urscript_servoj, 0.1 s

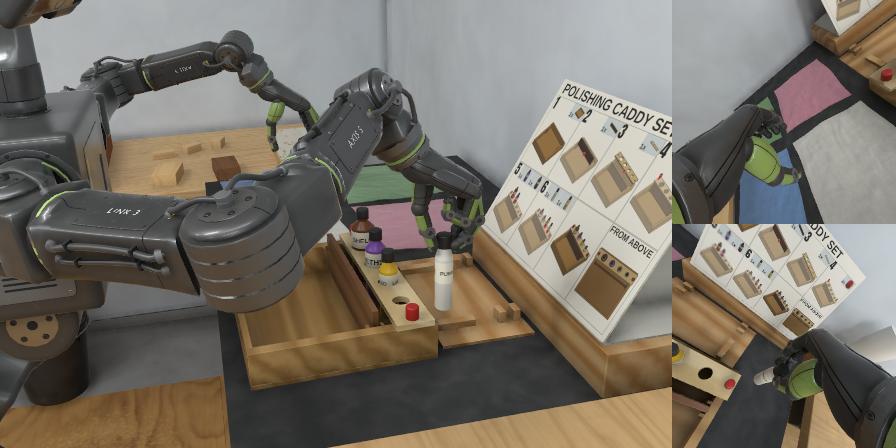R joints 97 47 -82 102 68 -81 56, 548 -191 210, -1 0 -100, 100 1 -1, 13, tips 15 31 124, 24 61 125, 6 59 125, -10 43 56, -22 42 51. L joints 89 87 -75 114 -101 70 -152, 440 407 189, -1 0 -100, -100 0 1, 65, tips 15 -7 124, 21 -87 125, 4 -87 125, -13 -87 122, -28 -90 109. Torso joints 374. Base. Camera 244 -988 591, 18 91 -39, 98 -21 -5
servoj([1.6995, 0.8155, -1.4354, 1.7871, 1.1806, -1.4085, 0.9722]) # right
rq_move(219) # right
set_thumb([0.015, 0.031, 0.124]) # right
set_index([0.024, 0.061, 0.125]) # right
set_middle([0.006, 0.059, 0.125]) # right
set_ring([-0.010, 0.043, 0.056]) # right
set_little([-0.022, 0.042, 0.051]) # right
servoj([1.5596, 1.5263, -1.3056, 1.9929, -1.7605, 1.2299, -2.6463]) # left
rq_move(81) # left
set_thumb([0.015, -0.007, 0.124]) # left
set_index([0.021, -0.087, 0.125]) # left
set_middle([0.004, -0.087, 0.125]) # left
set_ring([-0.013, -0.087, 0.122]) # left
set_little([-0.028, -0.090, 0.109]) # left
set_torso([0.374])
set_base([0.000, 0.000, 0.0000])

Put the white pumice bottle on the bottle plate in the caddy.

servoj([1.6967, 0.7705, -1.4293, 1.8161, 1.1657, -1.4314, 1.0347]) # right
rq_move(255) # right
set_thumb([0.017, 0.049, 0.118]) # right
set_index([0.022, 0.051, 0.122]) # right
set_middle([0.006, 0.052, 0.122]) # right
set_ring([-0.011, 0.042, 0.056]) # right
set_little([-0.021, 0.041, 0.052]) # right
rq_move(82) # left
